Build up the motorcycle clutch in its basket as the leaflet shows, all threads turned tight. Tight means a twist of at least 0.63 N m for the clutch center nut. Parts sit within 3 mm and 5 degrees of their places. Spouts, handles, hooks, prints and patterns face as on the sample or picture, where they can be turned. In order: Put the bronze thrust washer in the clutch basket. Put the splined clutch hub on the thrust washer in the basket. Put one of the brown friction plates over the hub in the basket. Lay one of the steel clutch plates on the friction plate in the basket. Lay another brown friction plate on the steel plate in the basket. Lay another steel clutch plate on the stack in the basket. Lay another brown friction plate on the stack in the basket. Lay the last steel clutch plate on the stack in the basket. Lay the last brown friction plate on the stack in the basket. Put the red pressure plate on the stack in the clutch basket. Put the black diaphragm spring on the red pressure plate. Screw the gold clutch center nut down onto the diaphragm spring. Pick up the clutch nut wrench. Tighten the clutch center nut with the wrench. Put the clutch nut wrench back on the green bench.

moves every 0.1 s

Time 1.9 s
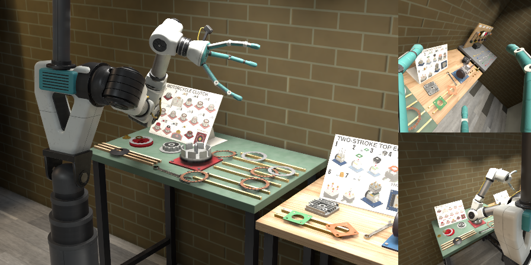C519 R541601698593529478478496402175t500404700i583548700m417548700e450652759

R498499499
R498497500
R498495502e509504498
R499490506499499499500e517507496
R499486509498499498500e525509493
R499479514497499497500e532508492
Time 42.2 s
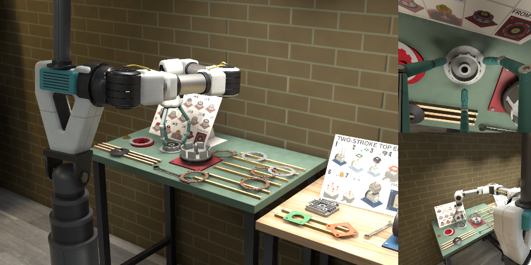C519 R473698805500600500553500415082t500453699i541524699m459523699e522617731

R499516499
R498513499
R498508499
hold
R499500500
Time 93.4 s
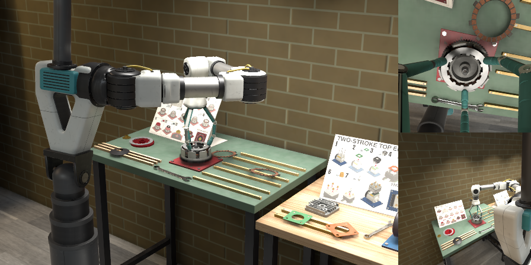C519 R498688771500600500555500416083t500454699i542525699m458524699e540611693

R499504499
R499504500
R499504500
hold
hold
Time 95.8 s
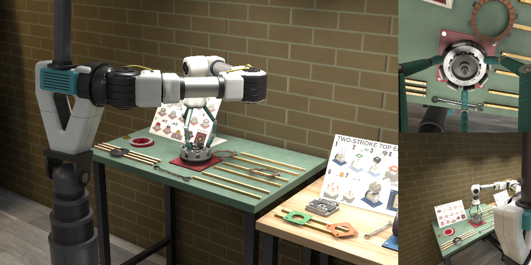C519 R498686770501600501555500416090t500445699i543525700m456525700e540611693

R507478492511502489500t500499500
R516482485515503485500t500501500m498501500
R528485478518505482500t500502500
R541489471518507484500e502494434
R553494466515509488500
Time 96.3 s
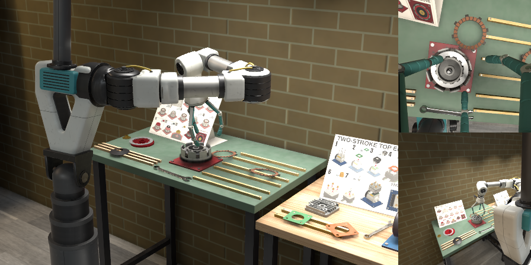C519 R508679766521596521551507414095t500446699i546526700m454527700e542607677

R562499463511510494500
R567505462507511498500
R570510462504511501500
R570514462502511504500
R568519464498511508500
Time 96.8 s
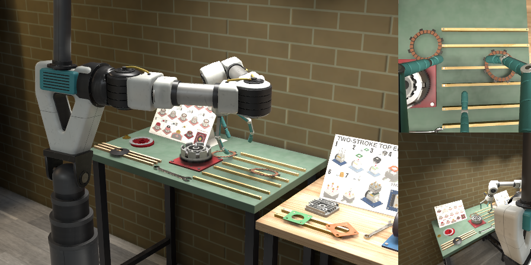C519 R534680752528592527539515409095t500446700i546526700m454527700e538609645

R565522468492510513500
R557525474486509517500
R547526481481507521500
R532522489482505520500
R519516494485503516500e511503539
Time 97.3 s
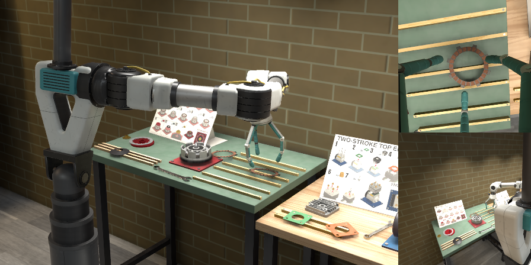C519 R559692739506600506523504403095t500446700i546526700m454527700e538611647

R508509498490502510500
R502503499
hold
R499499499
hold
hold
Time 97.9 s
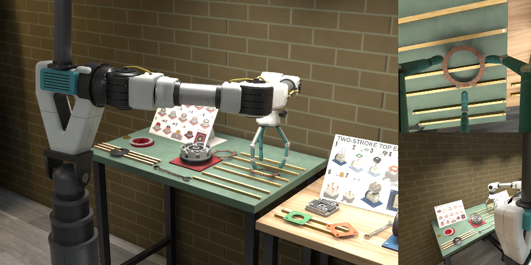C519 R561695737497600497521498402095t500446700i546526700m454527700e540611654

R500503501497500502500
R501508501494500504500
R502514503492500507500
R503516503491500508500
R501513502493500506500
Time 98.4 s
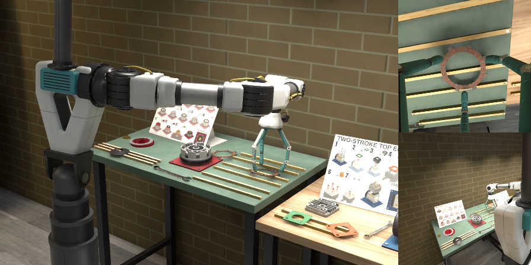C519 R561699738490599489521492403095t500446700i546526700m454527700e541612661

R500510500495500503500
hold
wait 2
Rt500503500i497499500m502499500
Rt500505500i495498500m504498500
hold
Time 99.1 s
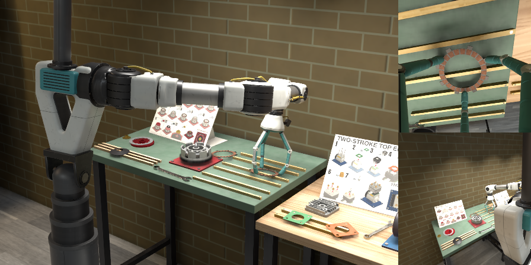C519 R561701738488598485522488403092t500448699i545526699m455526700e542613665

Rt500505500i495497500m504497500
Rt500505500i496497500m500499500
Rt500501500i499499500m501499500
Rt500505500i493496500m507496500
Rt500509499i488493499m513493499
Rt500512499i484491499m516491499
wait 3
Rm516491498
hold
R499499499
R499498499
R499495499
R499490499
R498485500
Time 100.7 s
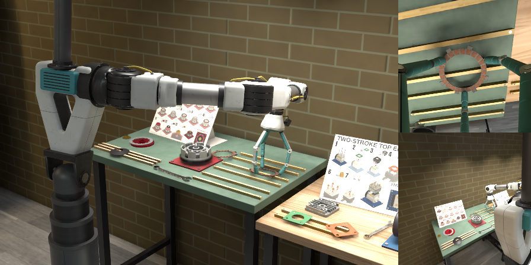C519 R562700738488598485522488403089t500451699i544526700m455526700e542613665

R498483500
R498485500
R499489499
hold
hold
